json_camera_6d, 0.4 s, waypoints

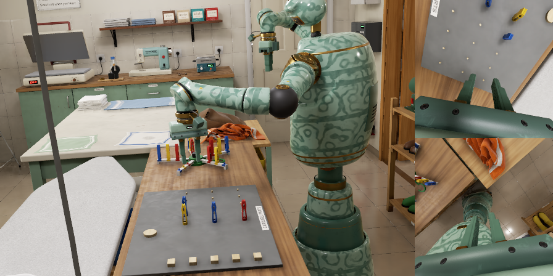R 268 -304 2045, 7 96 27, 44 -27 86, 21. L -51 64 1454, 8 96 27, -97 13 -19, 33. Base. Camera 598, -7 -96 -27
{"right": {"position": [0.268, -0.304, 2.045], "rotation": [-0.897, -0.059, 0.437, 0.436, -0.269, 0.859], "gripper": 0.021}, "left": {"position": [-0.051, 0.064, 1.454], "rotation": [0.214, 0.249, -0.944, -0.974, 0.130, -0.186], "gripper": 0.033}, "base": [0.000, 0.000, 0.000]}

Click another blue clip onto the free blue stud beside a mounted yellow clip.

{"right": {"position": [0.268, -0.304, 2.046], "rotation": [-0.897, -0.059, 0.437, 0.436, -0.269, 0.859], "gripper": 0.021}, "left": {"position": [-0.070, 0.121, 1.373], "rotation": [0.045, 0.258, -0.965, -0.996, 0.089, -0.023], "gripper": 0.033}, "base": [0.000, 0.000, 0.000]}
